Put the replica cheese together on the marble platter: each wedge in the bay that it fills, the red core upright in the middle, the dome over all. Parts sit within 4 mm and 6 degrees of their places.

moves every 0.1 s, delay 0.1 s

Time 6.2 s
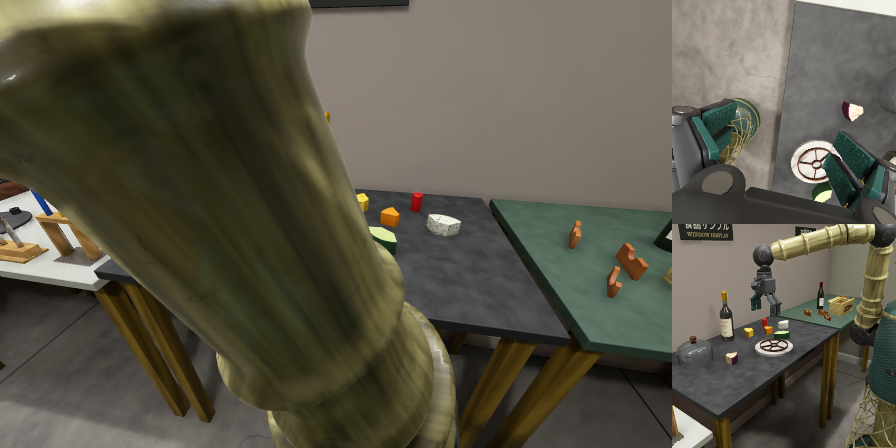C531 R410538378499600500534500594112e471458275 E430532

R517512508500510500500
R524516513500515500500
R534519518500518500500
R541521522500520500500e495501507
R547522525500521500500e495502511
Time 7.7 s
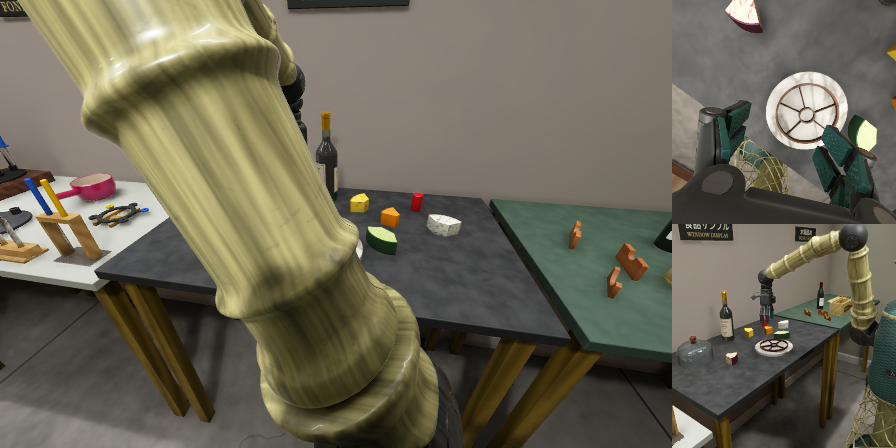C531 R477570415499600499599502516089e463464308 E430532

R550522528500522499500
R551522528501522499500e503513545
R552522528501521499500e505515545
R551522528500521499500e508516547
R551522528500522499500e511517548
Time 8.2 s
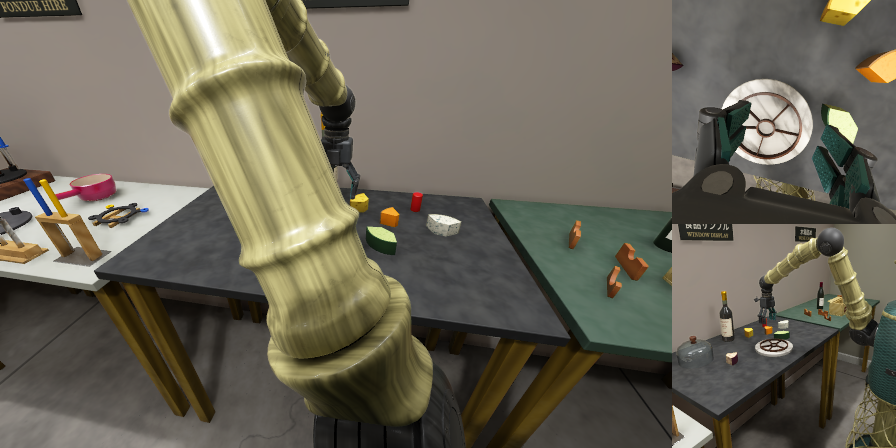C531 R505582431499600500597501476089e467470333 E430532

R552522528501522499500e514518547
R551522528501521500500e516521547
R548522526501521500500e516523545
R544522524500521499500e515523541
R536521520500519499500e513522535
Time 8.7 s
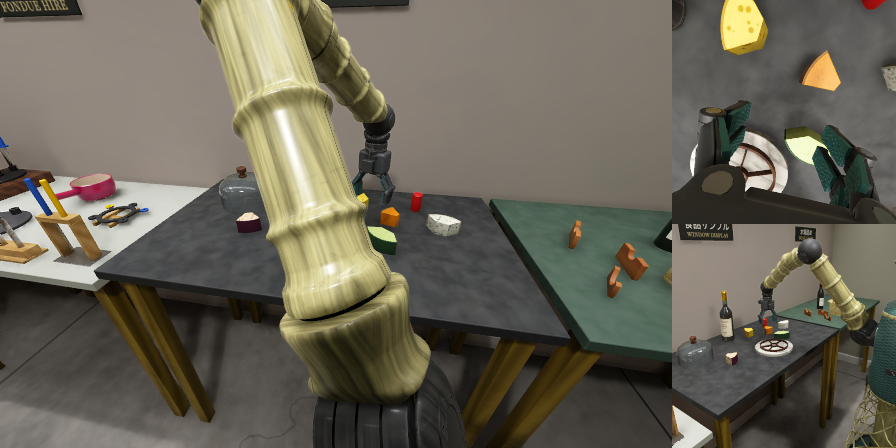C531 R532594446499600500579501439089e475481358 E430532

R528518516501517499500e510519528
R519513510501512500500e506514519
R511507505501507500500e503508512
R505502501e501504505
Re500501501
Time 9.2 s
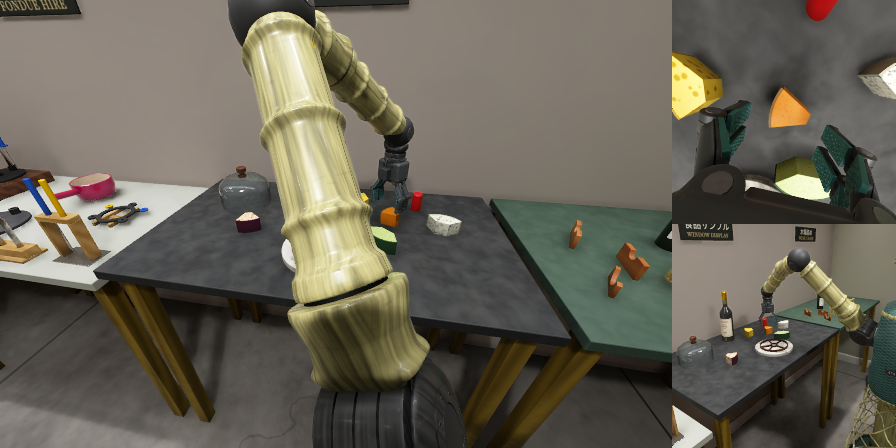C531 R544602452499600500563501422089e478488367 E430532

R499498498
hold
hold
hold
R501503500
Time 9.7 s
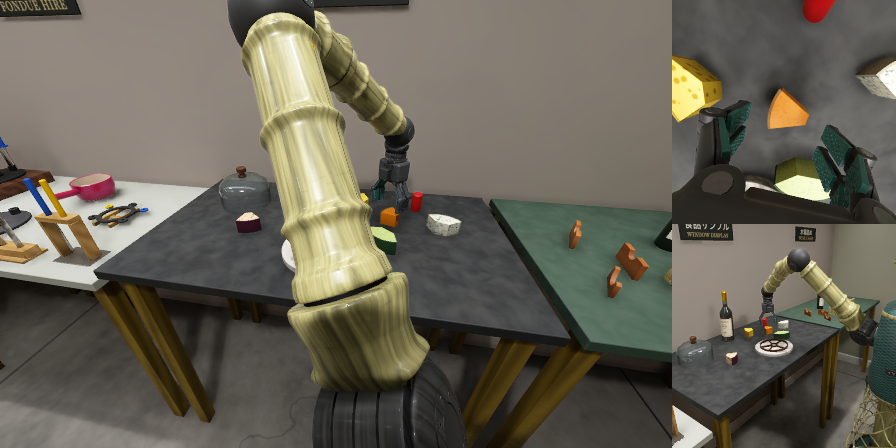C531 R544601452499600501563501423089e479488368 E430532

R501507500500501499500
R500510499
R499512497
R500514497
R501514498500500500486
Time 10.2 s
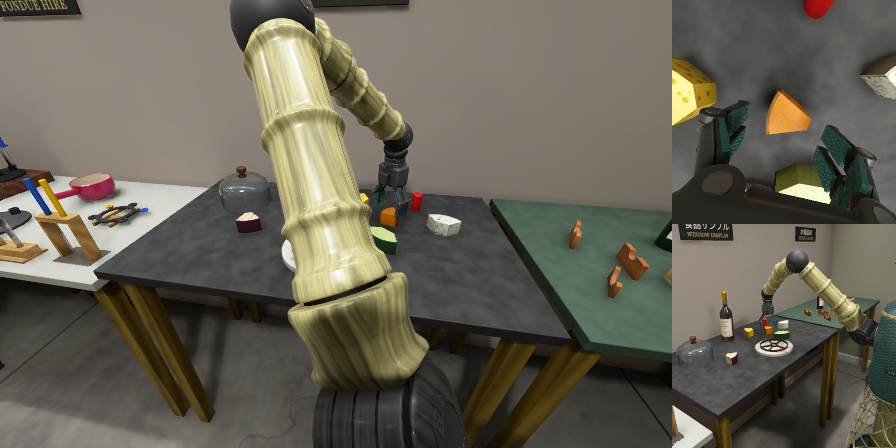C531 R544607452500600501563500422089e479490369 E430532

R500511500
R499507500
hold
R500499498
hold
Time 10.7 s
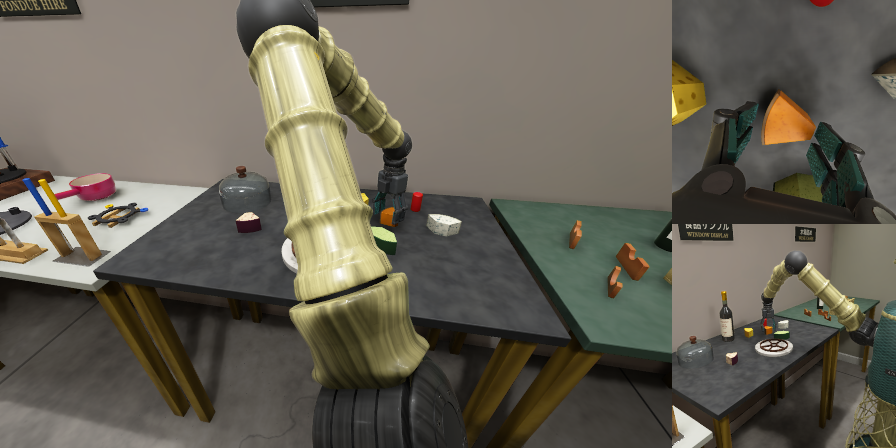C531 R544611451500600500563500422075e479491370 E430532

R500498499500500500476
hold
R500500500
hold
hold
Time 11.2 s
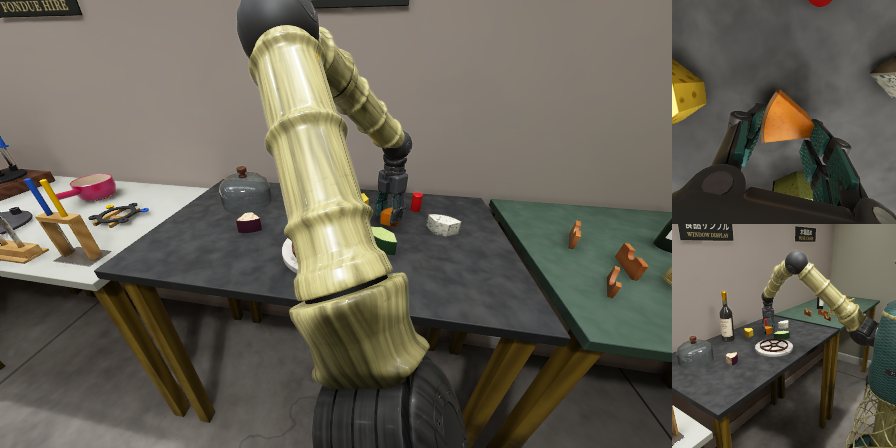C531 R544611452500600500563500422056e479491371 E430532

hold
R499493499
R496483497500499500500
R490469493500496500500
R482461488500494500500
R471465481500492499500
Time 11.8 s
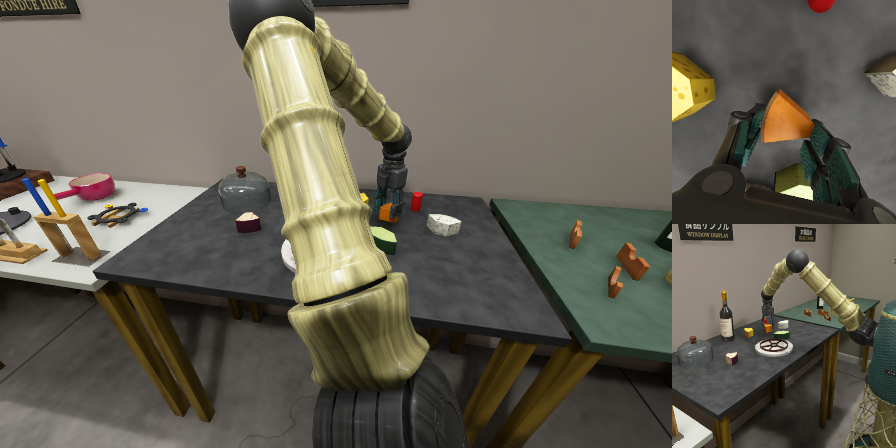C531 R541603449500600500566500425056e476485361 E430532

R462475475500490499500e476486469
R453486470500489500500e474489469
R447495467500489500500e475491469
R445499467500488500500e475492468
R445501470499488501500e476494467
